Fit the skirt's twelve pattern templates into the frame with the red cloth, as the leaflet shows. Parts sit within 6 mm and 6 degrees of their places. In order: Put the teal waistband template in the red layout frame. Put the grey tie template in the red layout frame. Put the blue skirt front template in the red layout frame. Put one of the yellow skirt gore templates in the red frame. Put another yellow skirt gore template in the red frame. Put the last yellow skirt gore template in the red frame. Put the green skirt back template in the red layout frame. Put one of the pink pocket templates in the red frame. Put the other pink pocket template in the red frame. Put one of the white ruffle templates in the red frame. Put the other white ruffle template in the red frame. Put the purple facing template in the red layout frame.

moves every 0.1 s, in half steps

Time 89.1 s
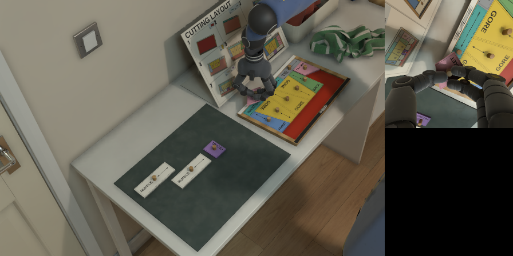C549 R528814552502600500594499467002t500486659i515513661m485507658e622696588

R628496558499564497500e636506536
R626498562499564497500e639524539
R624498563499562497500e639534535
R622498561499562497500e637538528
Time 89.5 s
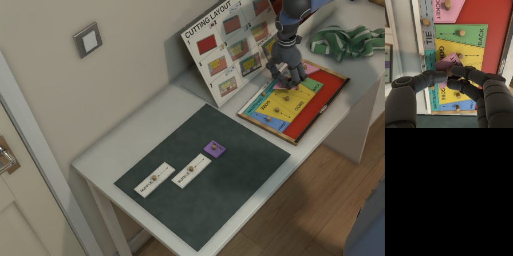C549 R555814566501600498569498427002t500486659i515513661m485507658e652699596

R616498556499558497500e630540519
R607498551501554496500e617540512
R591502543501546496500e598540507
R574506536500538496500e578530502
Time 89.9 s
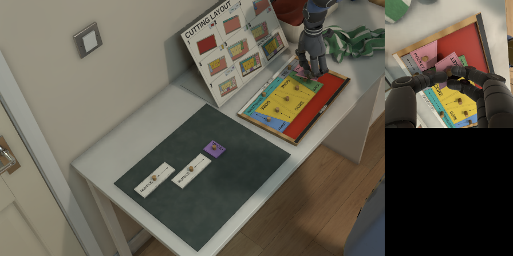C549 R577815577501600497537497407002t500486659i515513661m485507658e679708599

R558508528500528496500e559506492
R538510518501520496500e538494491
R522508510501512498500
R511506504501506498500
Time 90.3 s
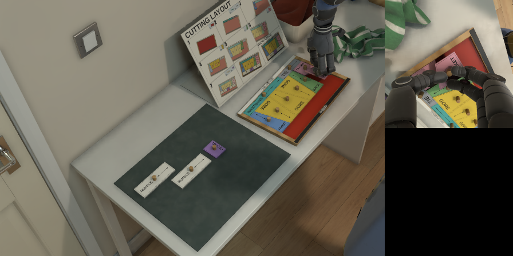C549 R585817581502600496524496403002t500486659i515513661m485507658e689709598

R506502500
hold
hold
hold
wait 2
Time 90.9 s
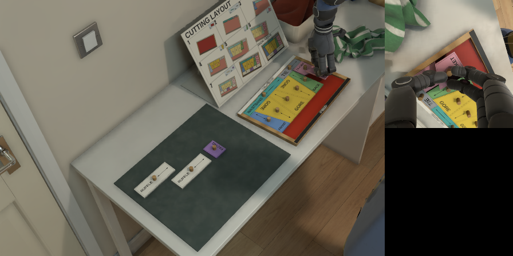C549 R585818581502600496524496403002t500486659i515513661m485507658e689709598

R498496499
hold
R499498497
hold
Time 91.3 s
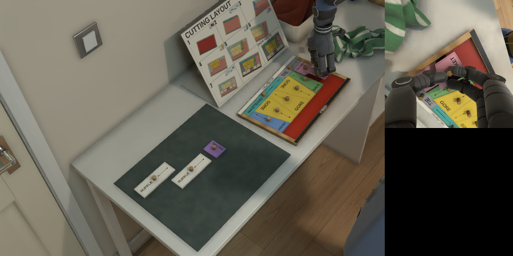C549 R585818581502600496524496403002t500486659i515513661m485507658e689709598

hold
R501510498502500501500
R501522498
R501526498
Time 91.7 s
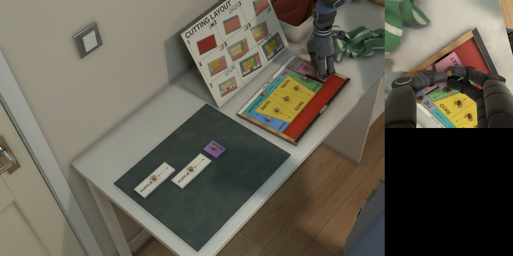C549 R585821582502600497524497403002t500486659i515513661m485507658e688710598

R501520498
R501512498
R499504497
R499500497
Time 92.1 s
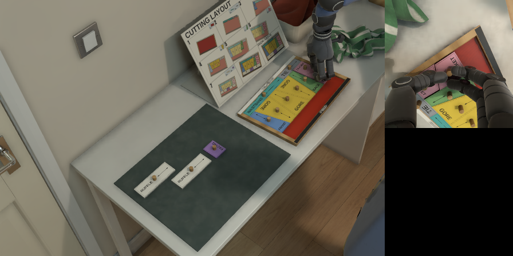C549 R585824582502600497524497403002t500486659i515513661m485507658e688712599

R498500499
R499500497
R499500497
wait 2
R499500497t500504498i500494497
R499502497t500501499i500498499
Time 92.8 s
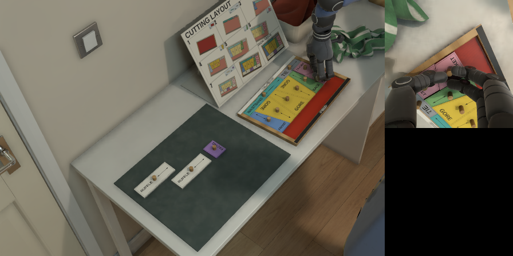C549 R585824582502600497524497403002t500486659i515514661m485507658e687712600

Rt500499500i500501500m500501500
R501500498t500498500i500502500m500502500
R501492498t500496500i500503500m500504500
R501484496t500495500i500504500m500505500e508494496
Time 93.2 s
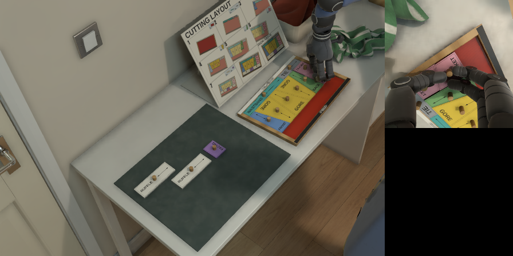C549 R585825582502600497524497403006t500484659i515516661m485509658e688712600

R500474496t500495500i500505500m500509501e507490494
R498466495i500503500m500508502e505488493
R488466487t500499500i500501499m500506502
R471470474
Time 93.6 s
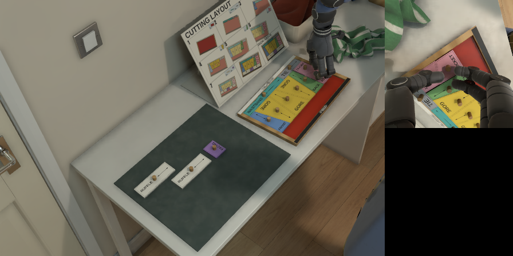C549 R584819581502600497524497403017t500479659i515519661m485517659e687709598

R445480454
R422490435m500501500e409466498
R404494419m500501500e387462494
R399494415e379468491
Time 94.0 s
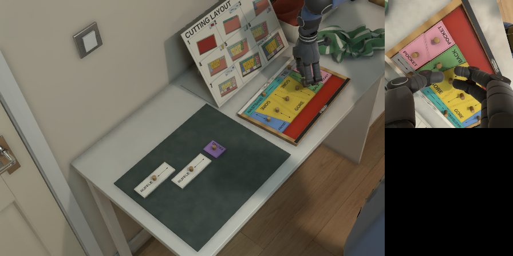C549 R568816568503600498524497403017t500479659i515519660m485519660e668701597

R400496413e380476489
R398496413e380480483
R396498414e380486479
R396498414499502502500e379490474
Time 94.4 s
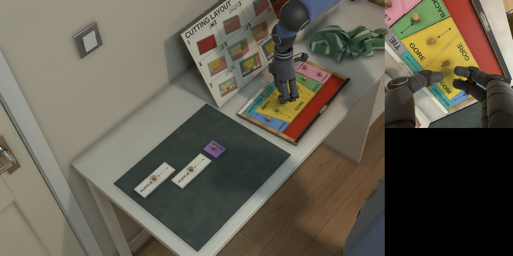C549 R546816550503600498524497403017t500479659i515519660m485519660e640694592

R396496412e382492468
R398496413e382496462
R396496412e385500459
R396498414e387504453
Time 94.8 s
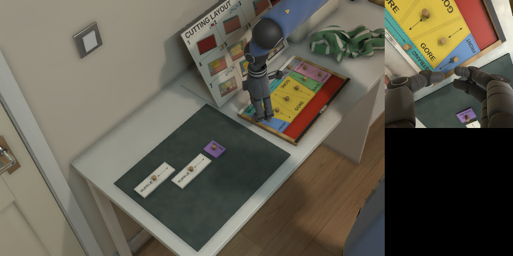C549 R524816531503600498523497403017t500479659i515519660m485519660e612692582

R396498414e391506449
R396498414e391508444
R396496414e395508439
R397496415e399512434
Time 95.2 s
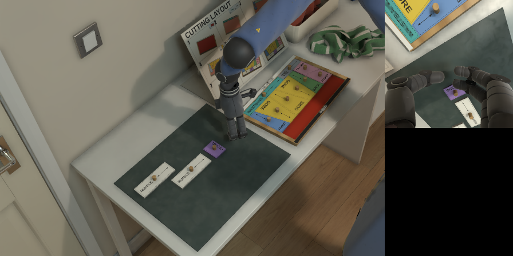C549 R501816512503600497523497403017t500479659i515519660m485519660e588692569

R400498413e404514430
R399498415499502502500e408516425
R407498423e418516429
R417500431e427518432
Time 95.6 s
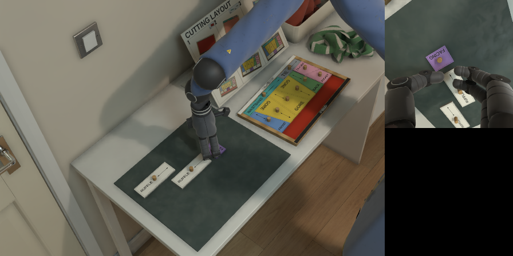C549 R481816494504600497522496403017t500479659i515519660m485519660e568695552

R431504444e442518444
R447510454
R461512466
R474514478
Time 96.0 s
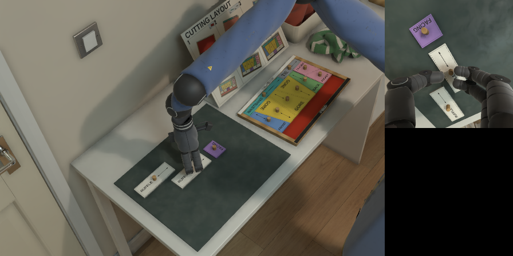C549 R468819484503600497522496403017t500479659i515519660m485519660e557698541

R485512488
R496508494
R500502496
hold
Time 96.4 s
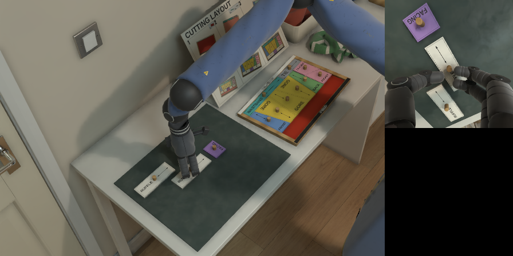C549 R466821483503600497522496403017t500479659i515519660m485519660e555700540

R501498498
hold
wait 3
R503498497
hold
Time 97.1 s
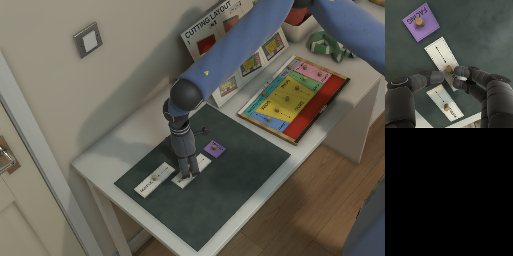C549 R466821483503600497522496403017t500479659i515519660m485519660e556700540

hold
hold
R501510498t500505500i500495500m500495500
R501520498
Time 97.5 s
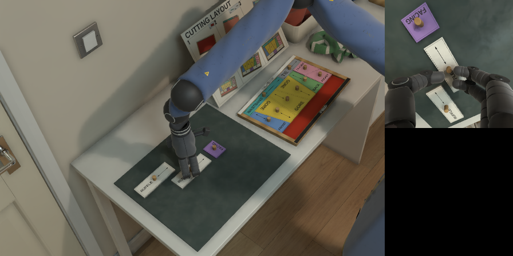C549 R467822483503600497522496403013t500482659i515517660m485517660e555700540

R501522498t500505500i500495500m500495500
R501516498t500504500i500495500m500495500
R501510498t500503500i500495500m500495500
Rt500498500i500501500m500495500
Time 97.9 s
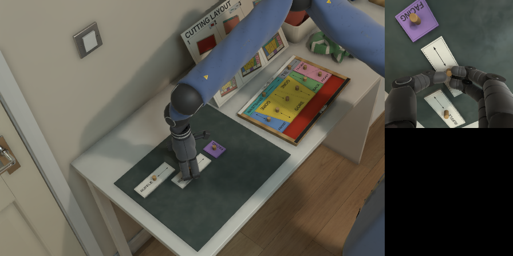C549 R467826483503600497522496403005t500485659i515513661m485511660e554703541

Ri500501500m500495500
Rt500502498i500497498m500500499
Rt500505498i500495498m500500499
R501496498t500506497i500494497m500499498
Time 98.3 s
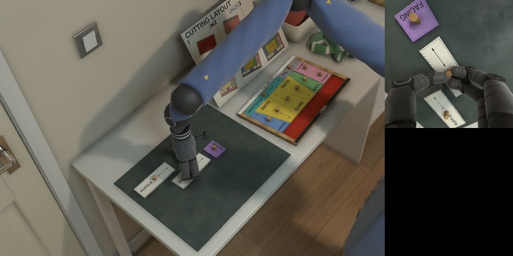C549 R467826483503600497522496403003t500485658i515513660m485509659e554703541

R501488498i500495498
R501480498t500505498i500494498m500498499
R501468498
R507458498e512476496
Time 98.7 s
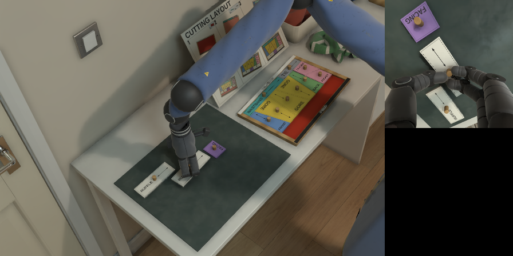C549 R467821483502600497522496403002t500486659i515514661m485507658e555701541

R527456508t500506497i500493497m500499500e526470510
R550462521e540472530
R580476536e559480558
R604486547e576484577
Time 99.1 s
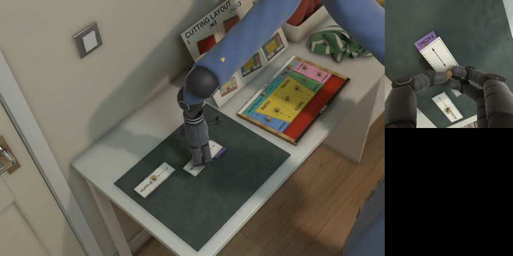C549 R480815489502600497522497403001t500486659i515514661m485506658e565694547

R621494554499498497500e587488586
R626496556e593490584
R625498555e596494581
R625498553e598496575
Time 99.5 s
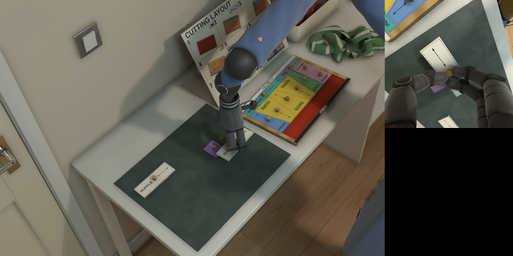C549 R506814501502600497523496403001t500486659i515514661m485506658e585691566

R625500553501498498500e604498571
R625500555e610500567
R621498554e610504560
R621498554e614506555
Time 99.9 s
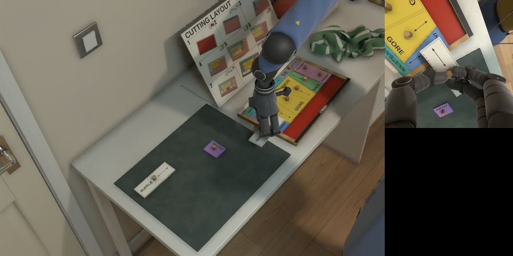C549 R533814514501600497524497403001t500486659i515514661m485506658e609691580

R610500548e608508547
R601500544e600510540
R581504535500498496500e582512531
R564508528
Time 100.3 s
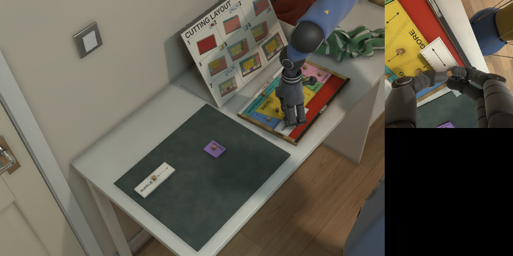C549 R553815523502600496525496403001t500486659i515514661m485506658e631692589

R546510519
R532510512
R518508504
R508506501
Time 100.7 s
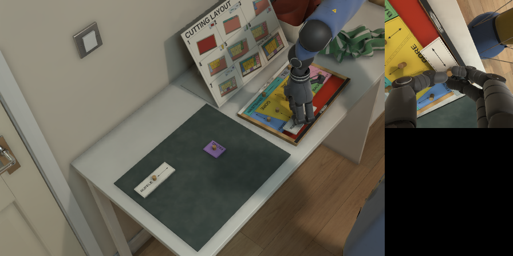C549 R559818526503600496525496403001t500486659i515514661m485506658e638695592

hold
hold
hold
R501510498502504501500
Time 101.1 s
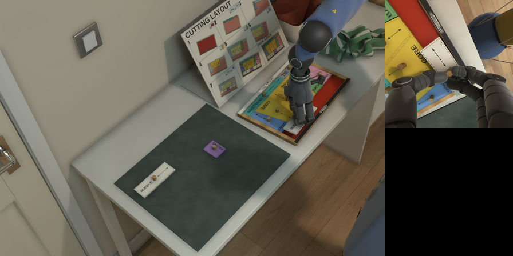C549 R559818526503600497524496403001t500486659i515514661m485506658e638695592

R502522501502506501500
R501526498
R501520498
R500512496e498508506
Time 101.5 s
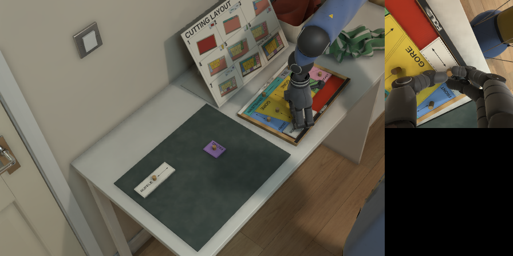C549 R559824526503600497522496403001t500486659i515514661m485506658e636699594

R500504496e501502503
R498500495
R498500495
R499502497
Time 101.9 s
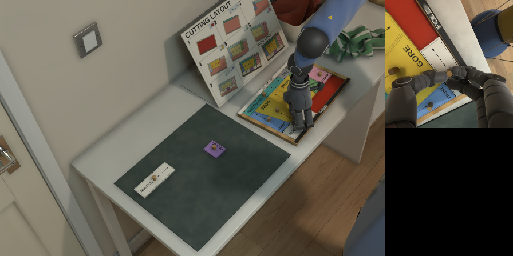C549 R558824526503600497522497403001t500486659i515514661m485506658e634698593

R499502497
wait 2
R501500498t500504498i500494497
R501502498t500501499i500498499
Rt500499500i500501500m500501500
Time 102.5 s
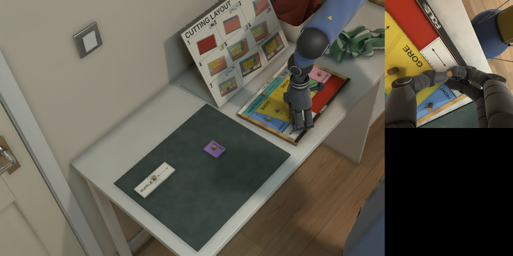C549 R558825526503600497522497403002t500486658i515514661m485506658e634699593

R501500496t500498500i500502500m500502500
R501492496t500496500i500504500m500504500
R499484497t500495500i500504500m500505500
R499474497t500495500i500505500m500510501
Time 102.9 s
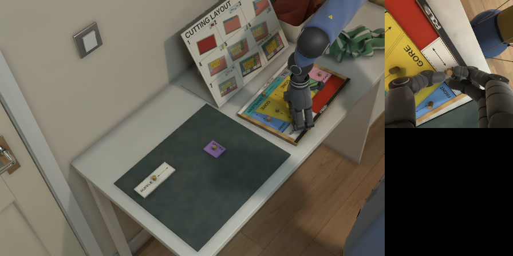C549 R558823526503600497522497403010t500481659i515518661m485511658e635698593

R497468497i500502499
R485466490m500507501
R464470482m500503501e478480485
R430480470500498500500m500502501e439480475
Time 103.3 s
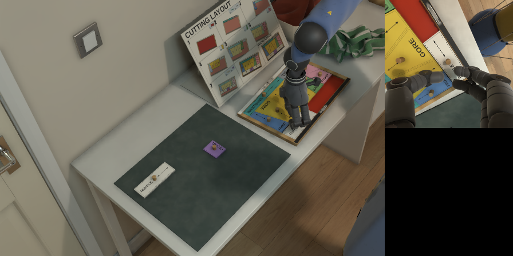C549 R553817523503600497522497403017t500479659i515519660m485518659e633694591

R400490458500496500500e404488466
R380496451500496500500e381494458
R375496447500496500500e381498453
R373496446501494503500e383502448
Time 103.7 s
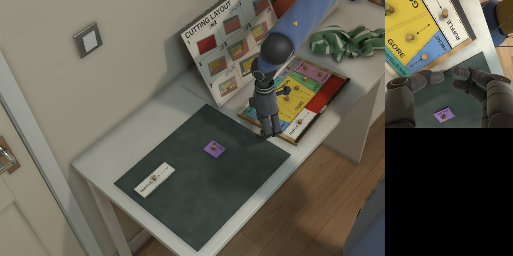C549 R527816513504600497525496403018t500479659i515519660m485519660e609691581

R371498445501494503500e387506443
R367498444501496503500e389508437
R367498444499496502500e393510432
R369498445499494502500e399512428
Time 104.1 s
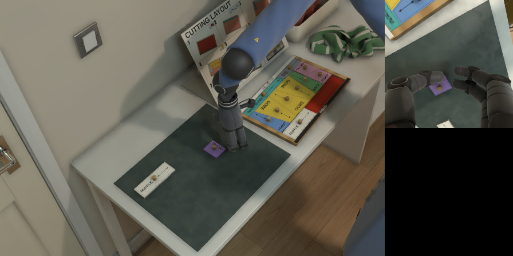C549 R499816501504600497529496404018t500479659i515519660m485519660e584692566

R368498446501494503500e401516422
R370498447500496504500e405518417
R371498445500496504500e409520413
R372498448501494503500e412522405
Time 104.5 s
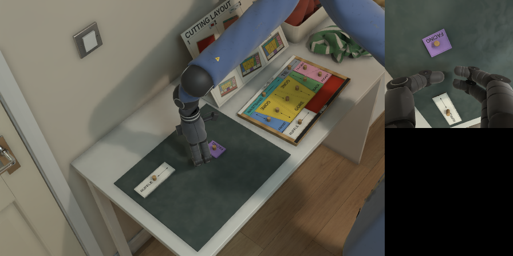C549 R471816489504600497533496406018t500479659i515519660m485519660e563695547

R374498449e416526400
R385498453501496503500e425526404
R397500457e434528407
R415506466500498504500
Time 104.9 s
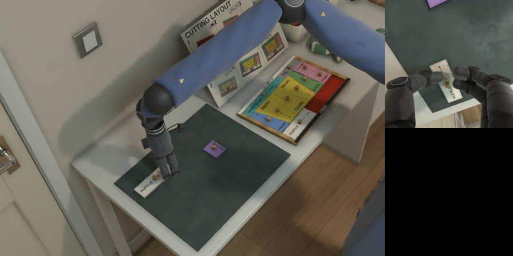C549 R447817479504600497536496407018t500479659i515519660m485519660e547700525

R431510472500498504500
R451512482501498503500
R468514488
R483512494
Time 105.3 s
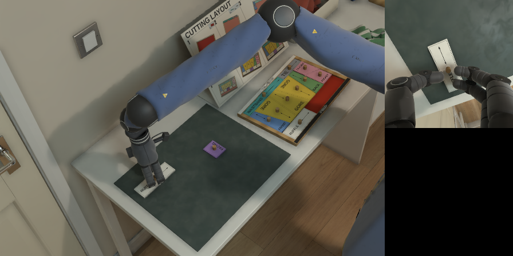C549 R438820475504600497537496407018t500479659i515519660m485519660e539706513

R494508498
R500502500
hold
hold
hold
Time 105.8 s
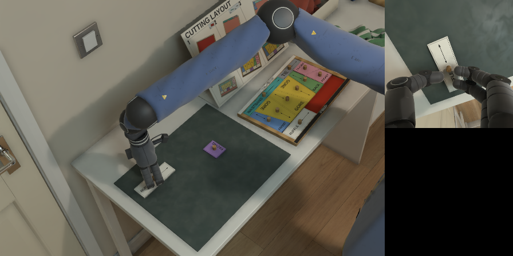C549 R437821475503600497537496407018t500479659i515519660m485519660e539707513

hold
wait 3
R502508501t500506500i500495500m500495500
R502520501
R502524501i500495500m500495500
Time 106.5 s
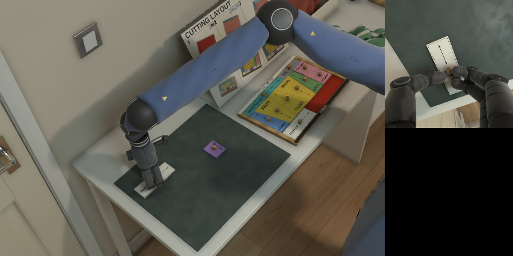C549 R437824475503600497537496407009t500484659i515515660m485515660e538708514

R501518498t500503500i500495500m500495500
Rt500503500i500499500m500495500
Rt500498500i500501500m500495500
Rm500495500
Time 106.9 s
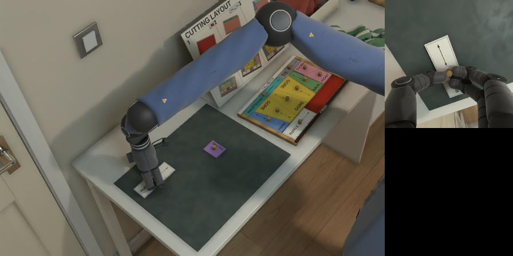C549 R437826475503600497537496407006t500484659i515515660m485510660e538710514

Rt500501499i500498499m500500499
Rt500505498i500496499m500500499
Rt500506497i500495498m500499498
R502488501t500504498m500499499
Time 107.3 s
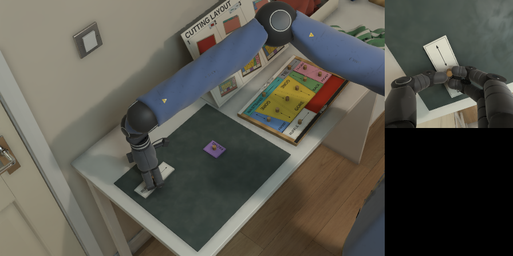C549 R437826475503600497537496407003t500486658i515514660m485508658e538710514

R502478501
R503466499t500502499i500496499m500500501
R508458501
R527456514
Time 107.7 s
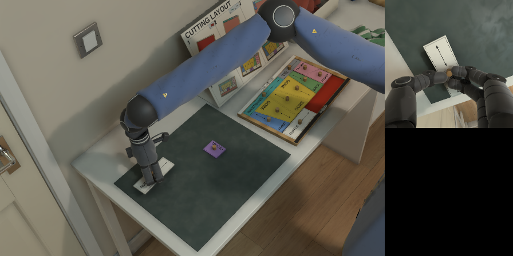C549 R438819476503600497537496407003t500485659i515514660m485508659e539706514

R550460527
R579472545t500503498e553460575
R605486556i500496498m500500499e568464598
R619492564t500504498m500499499e578472610
